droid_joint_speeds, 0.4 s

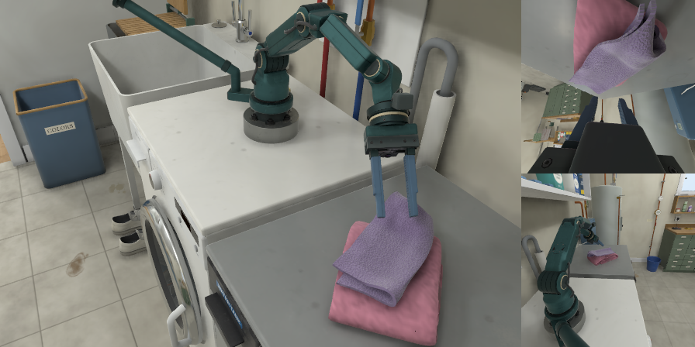R joints -42 48 57 146 -33 53, 422 327 141, 72 23 -65, -23 97 9, 38. Camera 990 275 595, -77 -24 -59, -29 96 0

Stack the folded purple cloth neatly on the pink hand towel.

[0.22, -0.62, 1.25, -0.11, 1.08, 0.55, 0.58]
